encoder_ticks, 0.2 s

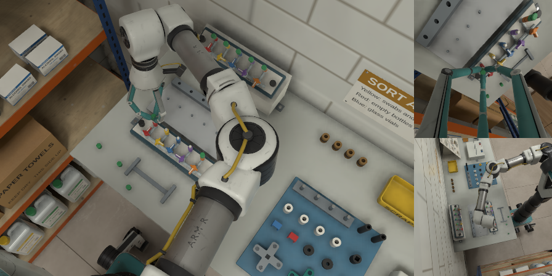R joints 86 3 -98 65 -84 90 53, 489 110 84, -18 -9 -98, -97 -15 19, 8, tips 0 -11 199, 9 5 199, -9 5 198. Torso joints 490. Base. Camera 191 -249 1006, 32 20 -92, 54 -84 0
3021,2082,929,2789,1091,3069,2649,8,0,-11,199,9,5,199,-9,5,198,490,0,0,2048

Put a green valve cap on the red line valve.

3012,2090,929,2795,1087,3055,2646,0,0,-1,196,-3,-3,194,1,-4,194,490,0,0,2048
